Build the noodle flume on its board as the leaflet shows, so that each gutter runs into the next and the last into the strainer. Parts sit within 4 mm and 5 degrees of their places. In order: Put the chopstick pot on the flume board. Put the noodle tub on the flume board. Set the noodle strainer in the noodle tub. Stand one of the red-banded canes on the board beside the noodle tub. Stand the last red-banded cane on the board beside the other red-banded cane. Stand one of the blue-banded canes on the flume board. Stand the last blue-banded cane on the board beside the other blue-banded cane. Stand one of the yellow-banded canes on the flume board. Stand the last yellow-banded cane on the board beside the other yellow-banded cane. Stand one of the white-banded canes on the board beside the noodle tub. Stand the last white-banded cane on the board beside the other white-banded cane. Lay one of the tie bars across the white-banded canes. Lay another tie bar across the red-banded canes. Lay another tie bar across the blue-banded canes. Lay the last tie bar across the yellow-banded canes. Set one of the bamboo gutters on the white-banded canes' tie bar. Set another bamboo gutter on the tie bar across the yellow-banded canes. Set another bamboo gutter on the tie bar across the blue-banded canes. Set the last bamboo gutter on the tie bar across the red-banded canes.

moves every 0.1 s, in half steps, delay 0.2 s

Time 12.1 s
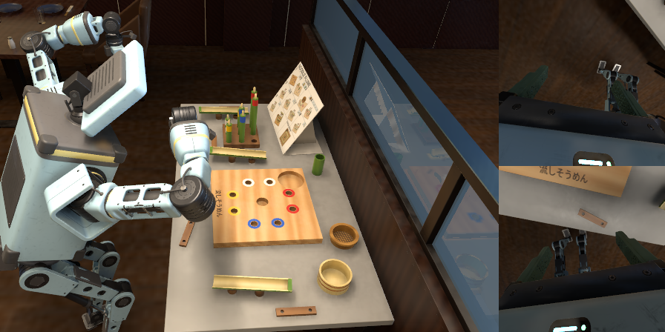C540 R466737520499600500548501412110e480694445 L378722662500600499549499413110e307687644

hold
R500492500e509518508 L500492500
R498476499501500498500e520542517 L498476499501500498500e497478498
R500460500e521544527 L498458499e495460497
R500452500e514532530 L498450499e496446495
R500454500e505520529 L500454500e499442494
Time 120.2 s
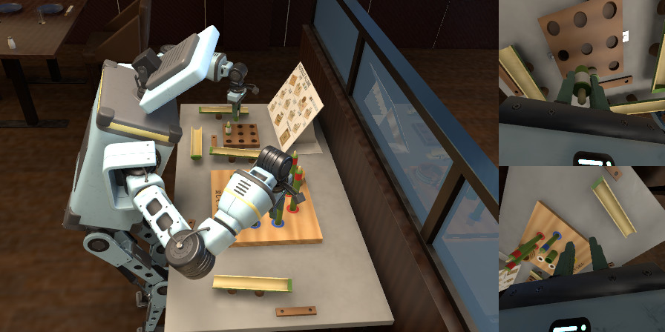C540 R538725463512598514447518417026e482704408 L509770662500600500460500408025e434711683

L544488400498494499500
L540492398498494499500
L537494396498494499500e570498459
L534496396500494500500e569496454
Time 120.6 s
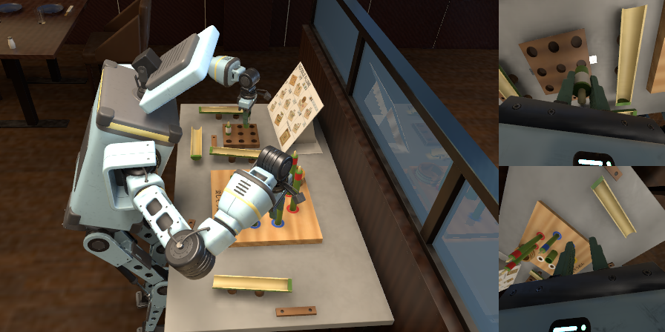C540 R538725463512598514447518417026e482704408 L520766641500600500465500406025e450711677

L532498395500494500500e571498447
L533502394500492500500e568502444
L532506395498492499500e567506438
L536506397498494499500e564506431
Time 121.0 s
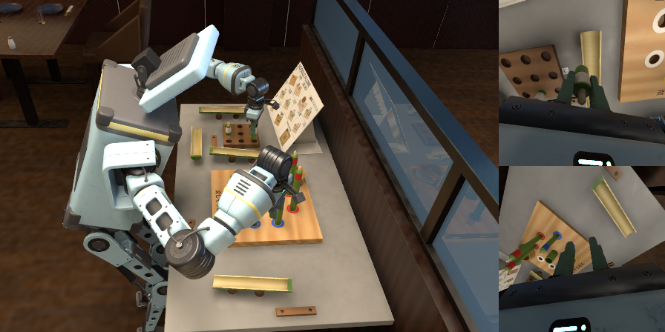C540 R538724463512598514447518417026e482704408 L527765619500600500469500405025e465710667

L536512397498494499500e561508425
L537518398500494500500e558512418
L540524402500494500500e553514415
L537532410500494500500e545518417
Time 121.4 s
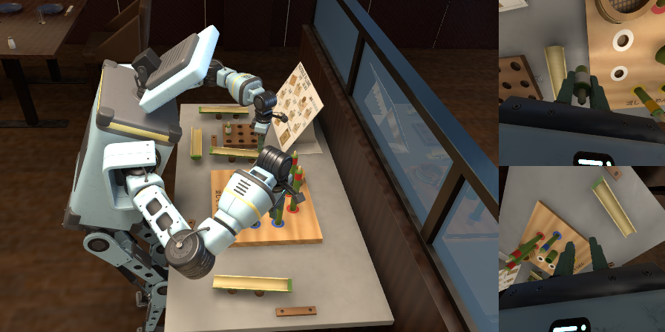C540 R538724463512598514447518417026e482704408 L534767596500600500474500403025e479712652

L533536424498494499500e535518425
L524536451498496499500
L513532475
L505520492501498498500
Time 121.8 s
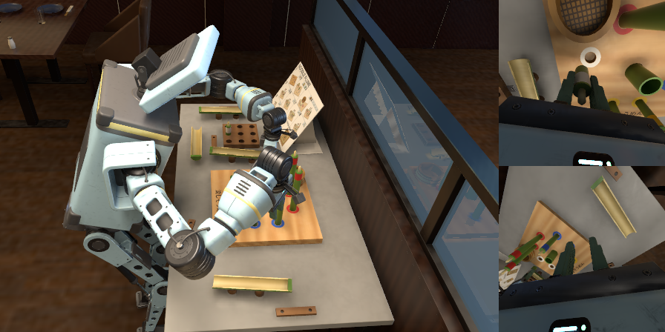C540 R538725463512598514447518417026e482704408 L542773577500600500479500402025e489715634

hold
hold
hold
L499512502
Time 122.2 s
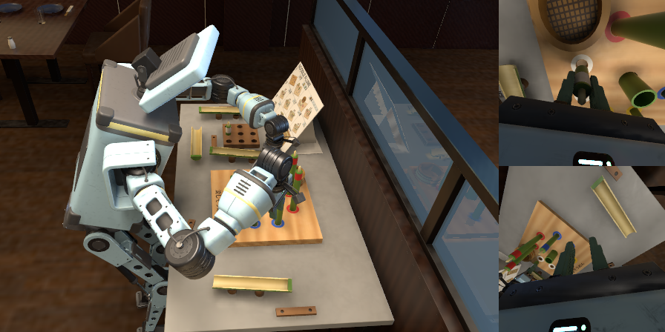C540 R538725463512598514447518417026e482704408 L544778573501600500480500402025e490717630

L497526501
L498536499
L500538500
L500536500
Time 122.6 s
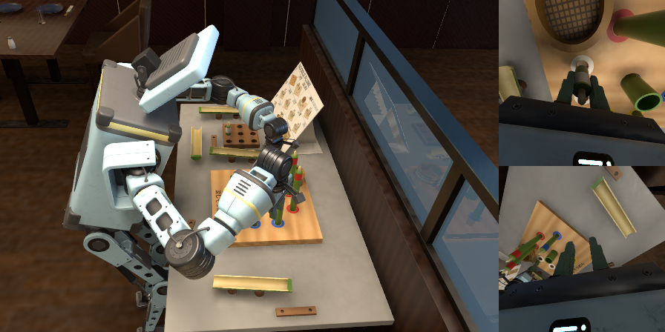C540 R538725463512598514447518417026e482704408 L543781573500600500480500402025e490719630

L500534500
L500528500
L499524502
L499514502
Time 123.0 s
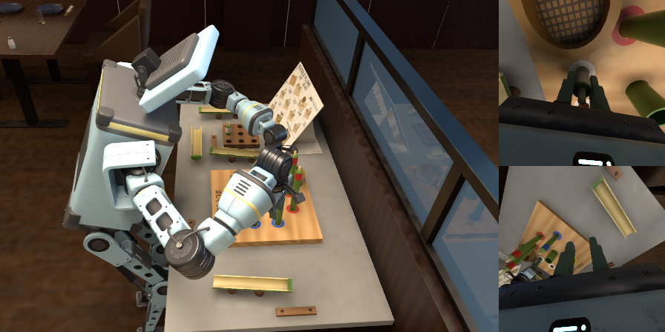C540 R538725463512598514447518417026e482704408 L544789573501600500480500402025e490723629

hold
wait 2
L500504500502500501517
hold
hold
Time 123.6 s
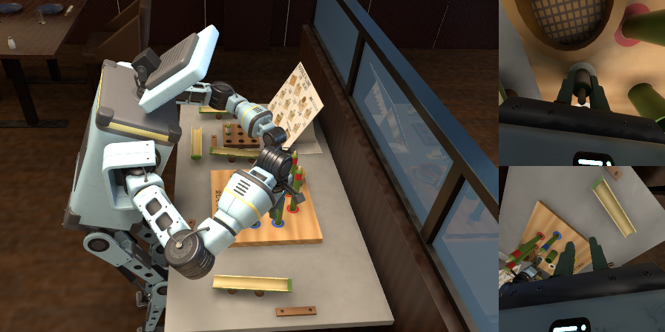C540 R538725463512598514447518417026e482704408 L544791573501600500480500402025e489725629

hold
L500488500
L500470500
L502450501e504468509
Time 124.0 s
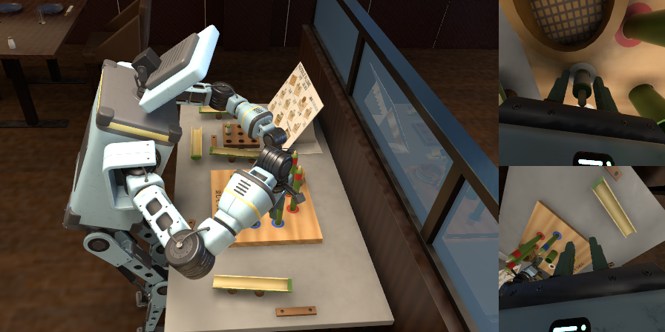C540 R538725463512598514447518417026e482704408 L544792573500600500480501402042e489725628

L500432500
L499430502
L497446505
L489464521
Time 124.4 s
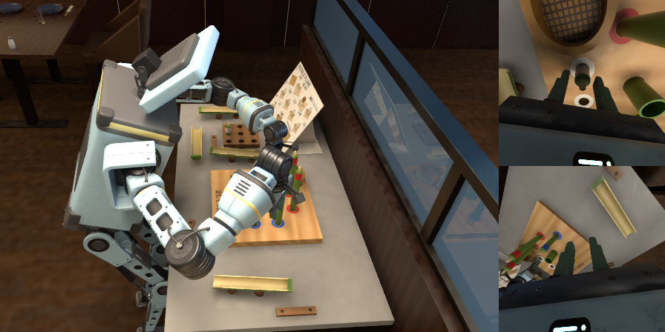C540 R538725463512598514447518417026e482704408 L544782573500600501480501402042e490719630

L476474546
L461482570498500499503
L450486587e455488587
L447488596e444486590
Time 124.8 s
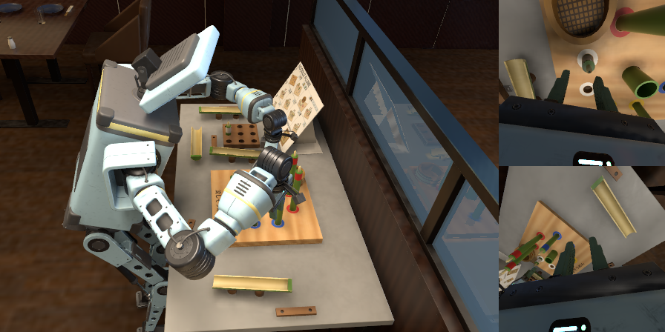C540 R538725463512598514447518417026e482704408 L541773578500600501480501402042e488715636

L446488598e437490586
L446492598e434494579
L446494598e427494575
L446494598e421494571
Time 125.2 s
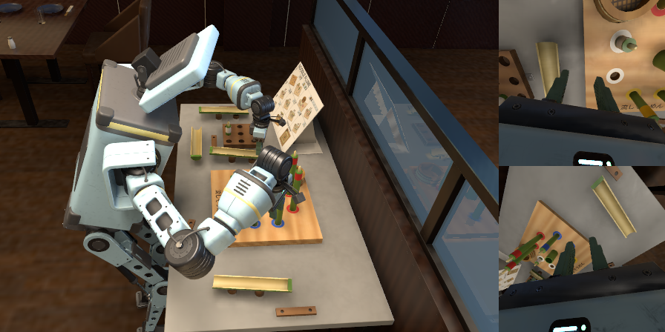C540 R538724463512598514447518417026e481704408 L530770598501600500480500402045e476713656

L446496598e419494562
L446502598e418496555
L447504599e415498549
L445508600502500501500e415498541
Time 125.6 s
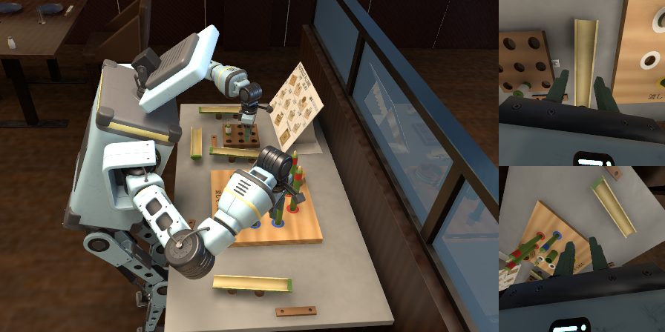C540 R538725463512598514447518417026e481704408 L519769620501600500480500402045e459712671

L445508600e411494537
L448510595
L451510590
L461512574
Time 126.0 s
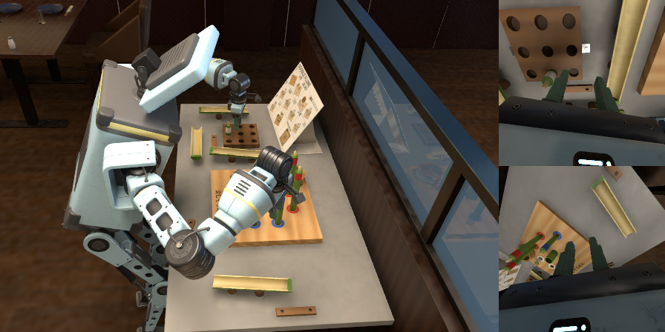C540 R538725463512598514447518417026e482704408 L507770641501600500480500402045e440711681

L473512551
L485508528
L494504510
hold
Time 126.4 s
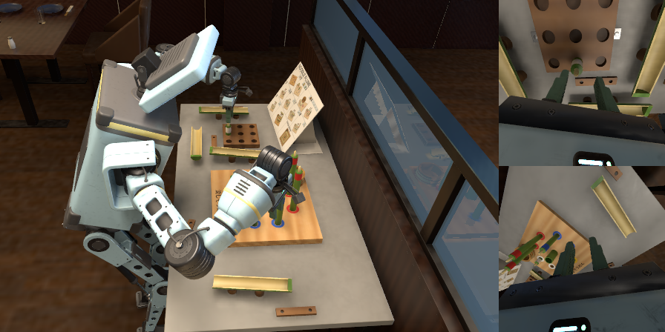C540 R538724463512598514447518417026e482704408 L499773657500600500480500402045e426711684

hold
L502516501
L502532504502500501500
L501544503
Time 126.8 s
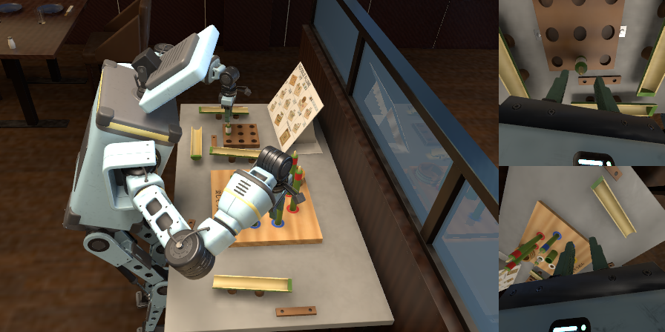C540 R538725463512598514447518417026e482704408 L498773658500600500480500402045e425711685

L500550500
L500554500
L500552500
L500544500
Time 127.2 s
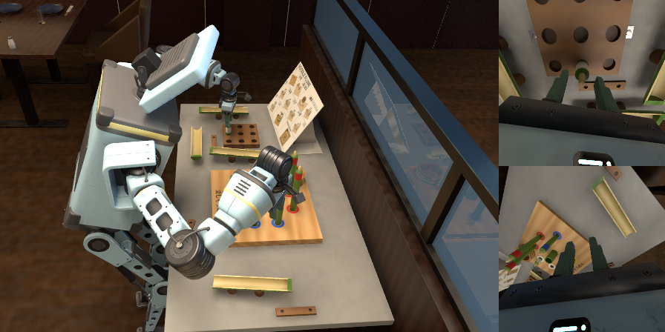C540 R538725463512598514447518417026e482704408 L498783658500600500480500402045e426714684

L500534500
L500518500
hold
L500500500
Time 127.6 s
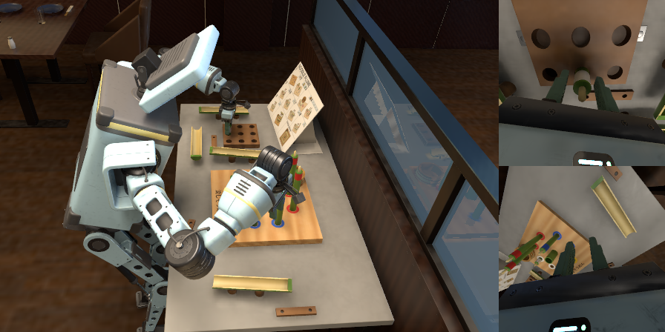C540 R538725463512598514447518417026e482704408 L498792658500600500480500402045e427716684

L500500500500500500460
L500500500500500500460
L500500500500500500460
L500500500500500500472
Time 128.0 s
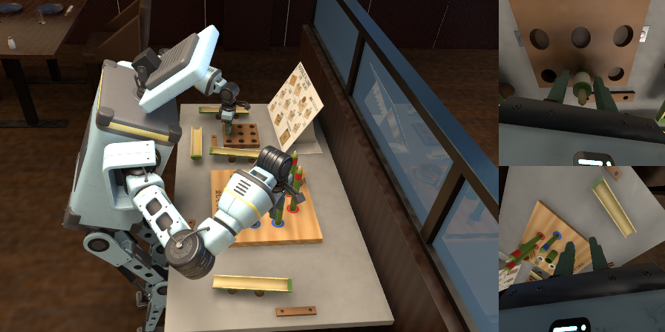C540 R538725463512598514447518417026e482704408 L498792658500600500480500402028e427716684

hold
hold
L500480500
L500462500e496482502
L501448498
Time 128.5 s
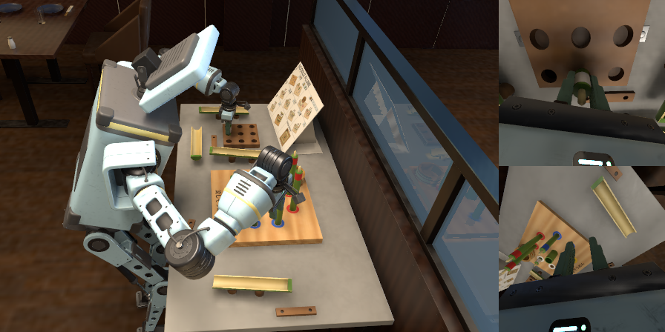C540 R538725463512598514447518417026e482704408 L498792658500600500480500402025e427716684

L500446496
L504454482
L512466462
L521470433
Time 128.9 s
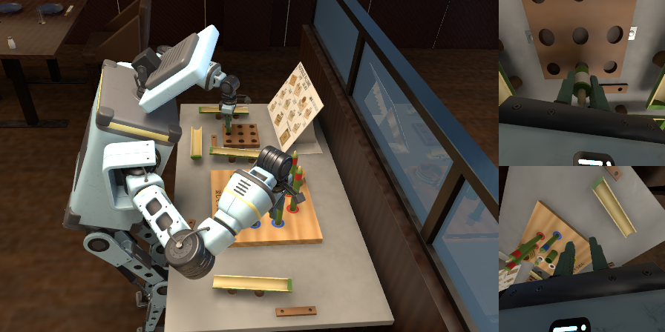C540 R538725463512598514447518417026e482704408 L498782658500600501480501402025e426713684

L526468410499500502500
L530468399e571496481
L532470395e577494475
L531470394e581494468
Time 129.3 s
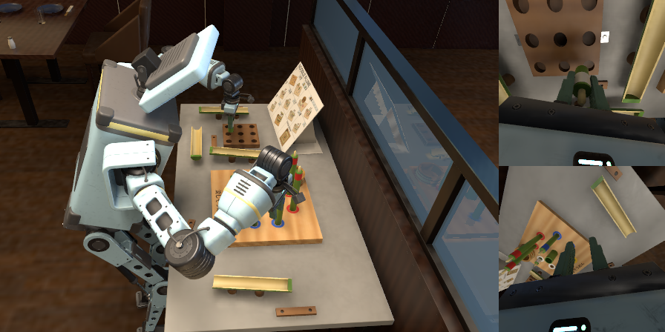C540 R538725463512598514447518417026e482704408 L503774642500600500480500402025e438712681

L529472393e583494462
L529488393
L530504391
L529516393
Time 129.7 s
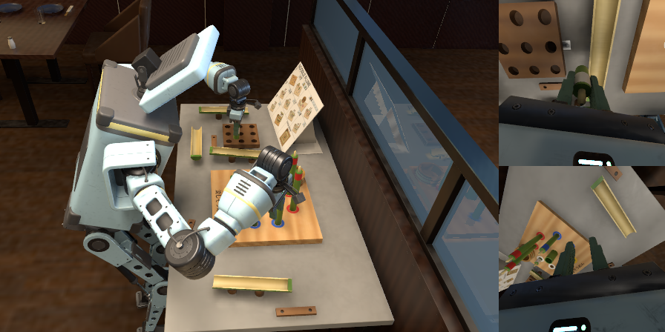C540 R538725463512598514447518417026e482704408 L508769622499600501480501402025e452711676

L530520391
L530522391e574512426
L529522393e568510422
L526522398e560512422
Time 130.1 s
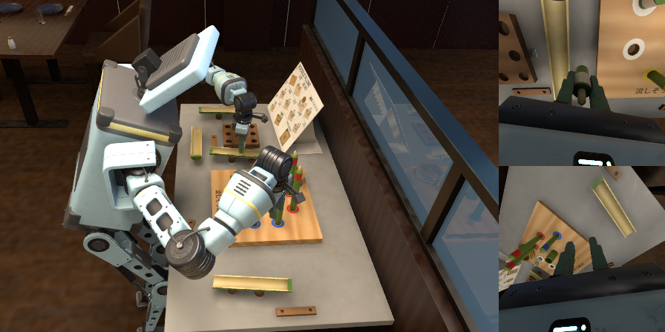C540 R538725463512598514447518417026e482704408 L514771599499600501480501402025e469714663

L522524408
L518520433
L512514458
L504510482
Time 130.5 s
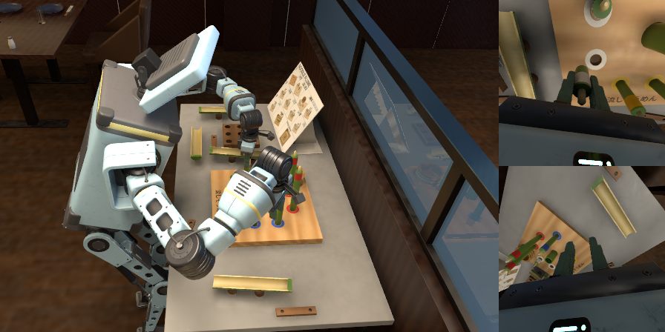C540 R538725463511598514447518417026e482704408 L520776577499600501480501402025e483717646

hold
hold
L499512502
L500528500
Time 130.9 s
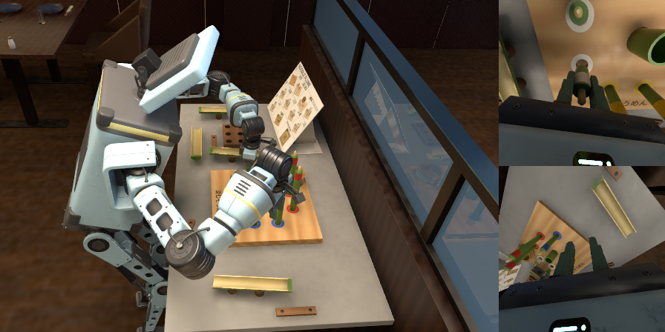C540 R538725463512598514447518417026e482704408 L521778572500600501480501402025e485719641

L500536500
L500538500502500501500
L499538502
L499534502
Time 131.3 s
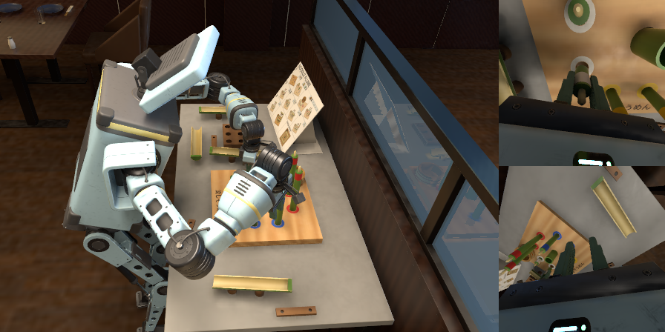C540 R538725463512598514447518417026e482704408 L521783572500600500480500402025e485721640

L499530502
L499526502
hold
L499504502
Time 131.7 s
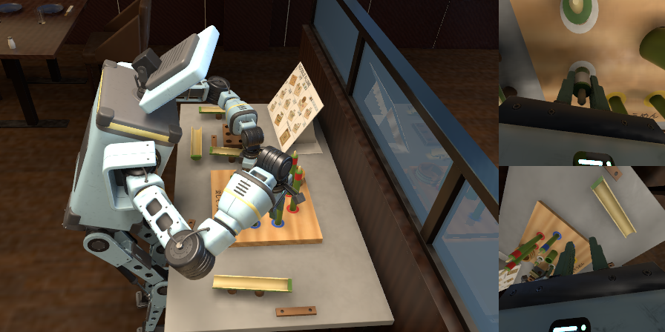C540 R538725463512598514447518417026e482704408 L521790571499600501480501402025e485725640

hold
hold
L501504503500500500517
hold
hold
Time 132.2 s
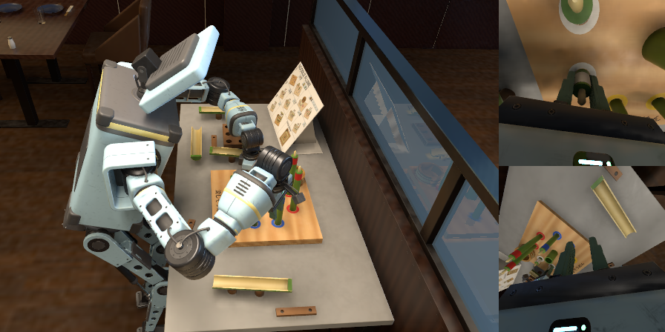C540 R538725463512598514447518417026e482704408 L521791571500600501480501402025e485726639

hold
L498490499e503486499
L498472499
L501450498
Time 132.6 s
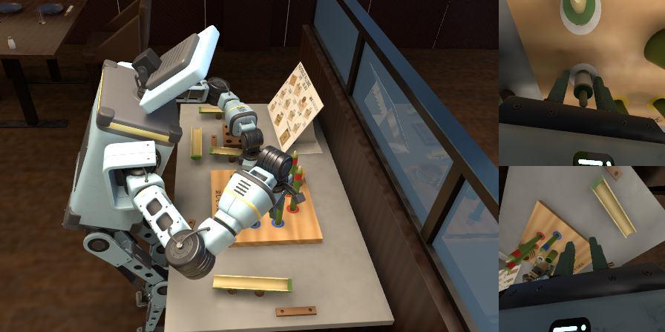C540 R538725463512598514447518417026e482704408 L521792572500600501480501402042e484726640

L501430498
L500422504
L499428513
L496444537500498500500
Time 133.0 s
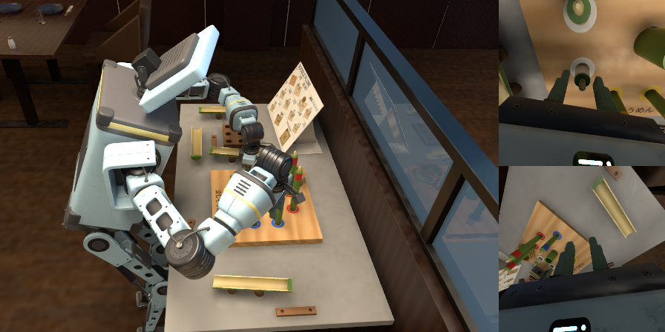C540 R538725463512598514447518417026e482704408 L521782572500600501480501402042e485721640

L492458570500496500500e470472556
L487468596500494500500e452476574
L484480605499494502500e442486577
L484490608499494502508e438492572
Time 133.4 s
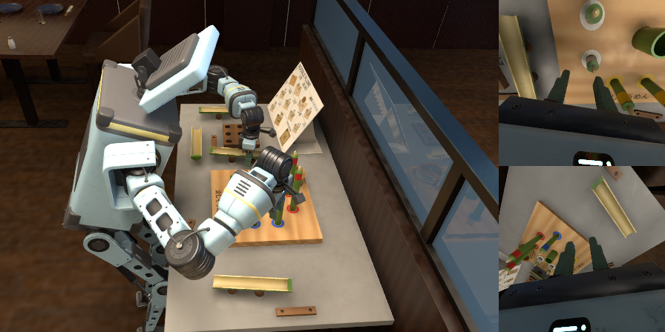C540 R538725463512598514447518417026e482704408 L520769580500600501482501402042e482714648

L483498610502494501500e433496569
L485498611501494498500e431494561
L485502611500494500500e427496556
L485504611500494500500e429498550
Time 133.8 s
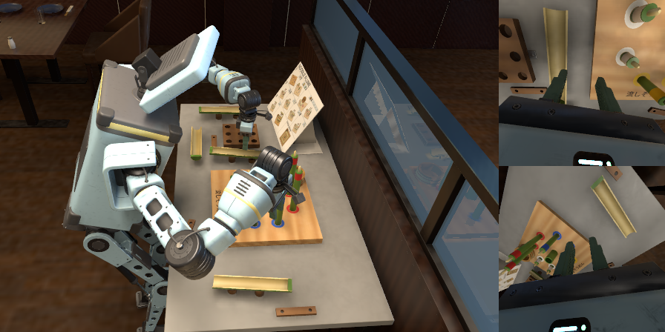C540 R538725463512598514447518417026e482704408 L517767603500600501486501401050e468712664

L483504610500494500500e431498542
L483508610502494501500e432500538
L486506609e436496531
L483512610500496500500
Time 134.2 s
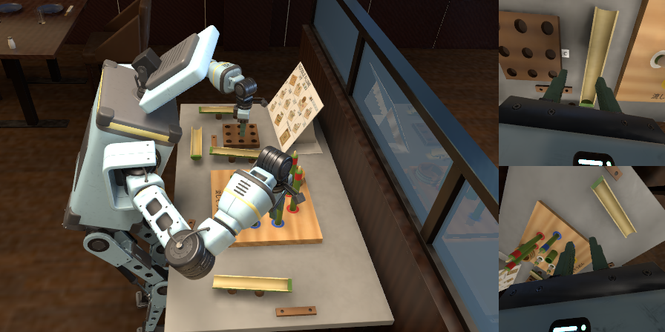C540 R538725463512598514447518417026e482704408 L514767627500600500491500400050e452711675

L483510610500494500500
L484512608500494500500
L484512608501494498500
L484514608503494499500
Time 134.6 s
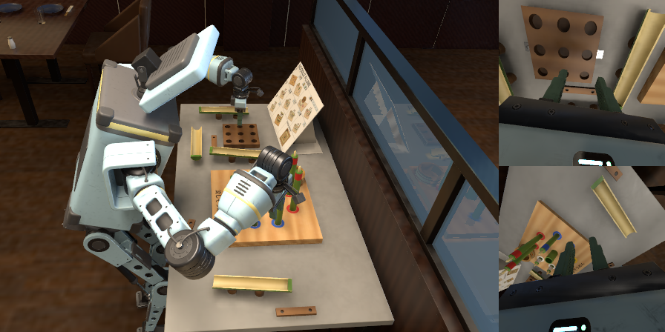C540 R538725463512598514447518417026e482704408 L511769651500600500494500400050e439711681

L483514610502494501500
L484516608500494500500e478496505
L486516609501494498500e483494504
L484516608501494498500
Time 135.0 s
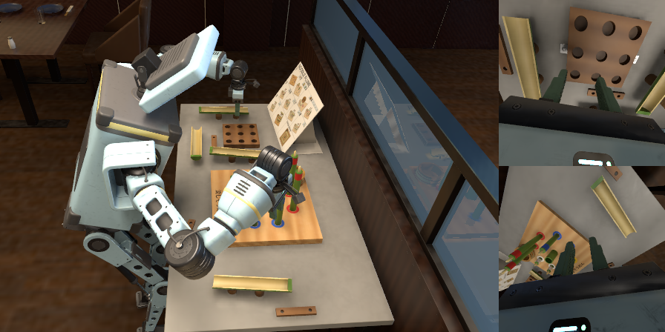C540 R538725463512598514447518417026e482704408 L507773677499600500499500400050e429711684

L483522607500494500500
L485524606500494500500
L485528606502494501500
L486534598503494499500
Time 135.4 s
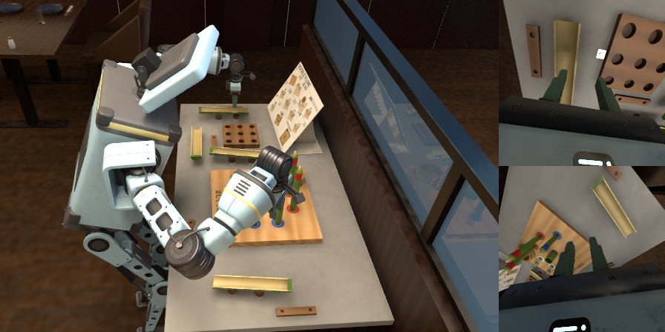C540 R538725463512598514447518417026e482704408 L505776697500600499503499400050e428712684

L488544587501494498500
L490546565
L497542536502498501500
L500528514
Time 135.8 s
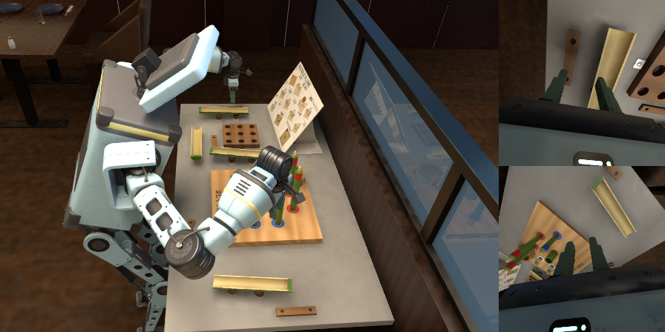C540 R538725463512598514447518417026e482704408 L502783719500600499508499400050e435715682

hold
L500502500
hold
hold
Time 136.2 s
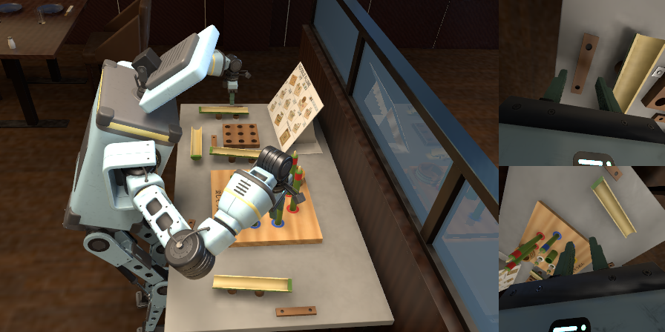C540 R538725463512598514447518417026e482704408 L501790724500600500508500400050e439719680

L500512500
L500524500
L501538498501502498500
L501544498501504498500
